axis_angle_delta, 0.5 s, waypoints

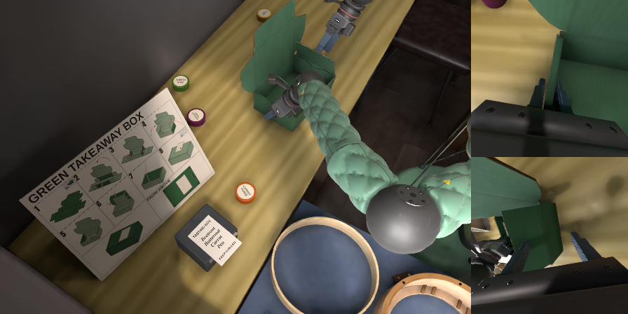R 689 -7 115, 29 44 -85, -21 -84 -51, 82. L 775 242 21, 50 -6 -87, -30 -95 -10, 19. Camera 575 997 976, 21 -49 -84, -92 -39 0

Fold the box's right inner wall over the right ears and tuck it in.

right position: 1.2 4.7 -3.5; rotation: -0.99 0.14 -0.03 5.9; gripper: 6.2
left position: 0.2 0.1 -1.3; rotation: -0.16 -0.96 0.24 2.4
